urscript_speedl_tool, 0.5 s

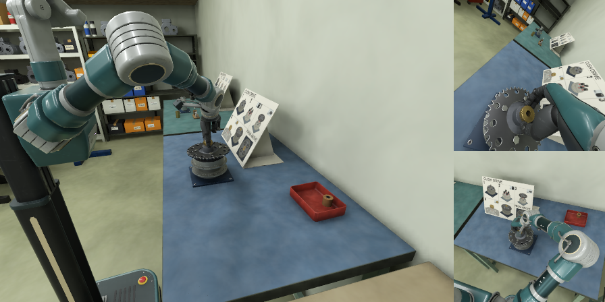R -84 332 829, 1 100 1, -12 -1 99, 33, tips 14 23 124, 24 70 125, 6 71 124, -10 43 56, -22 42 51. Base. Camera 480, -1 41 91, 100 3 0

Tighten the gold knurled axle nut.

speedl(in_tool([-0.002, -0.002, 0.001, 0.00, 0.00, 0.00]), a=5)
rq_move(139)
set_thumb([0.002, -0.010, 0.000])
set_index([0.000, 0.007, 0.000])
set_middle([0.000, 0.011, 0.002])
set_ring([0.000, -0.005, 0.014])
set_little([-0.002, -0.001, 0.009])
set_base([0.000, 0.000, 0.000])
